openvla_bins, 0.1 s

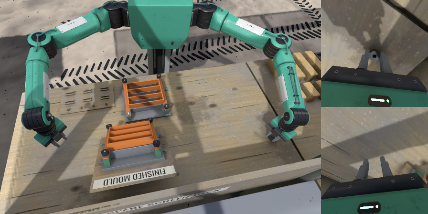R -448 154 886, -1 54 84, 55 -70 46, 31. L 572 154 1011, -1 54 84, 49 74 -46, 27. Base. Camera 953, 1 -54 -84

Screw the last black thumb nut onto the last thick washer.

128 128 128 128 128 128 72 121 124 124 128 125 123 0 128 128 128
